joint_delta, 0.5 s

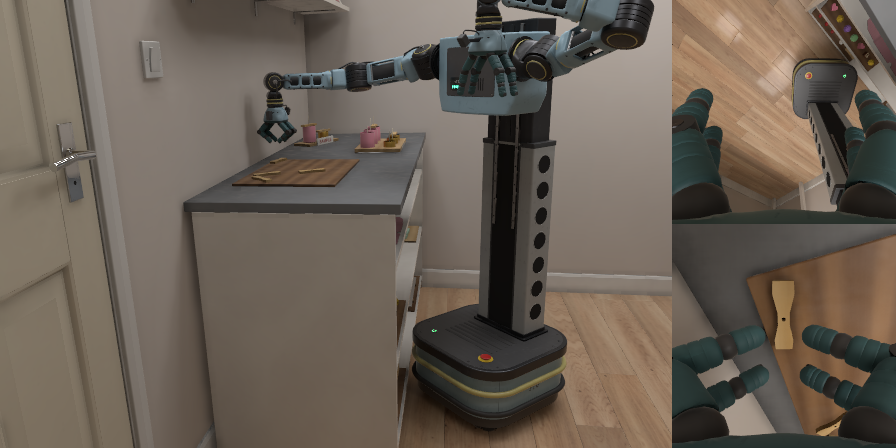R joints 60 69 -53 54 -104 91 40, 465 -604 892, 0 0 -100, -52 85 0, 25, tips 19 -20 110, 19 20 109, -19 20 109, -19 -20 109. L joints 144 75 -117 124 -64 104 -41, 349 289 1095, 0 0 -100, 0 -100 0, 112, tips 19 66 131, 19 -66 131, -19 -66 131, -19 66 131. Torso joints 672. Base. Camera 1384 1274 1171, -50 -82 -27, -85 53 -4

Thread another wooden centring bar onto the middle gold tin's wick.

R439463487447511412481499i500500500m500500500r500500500 L500500500501500500500500 B500500500
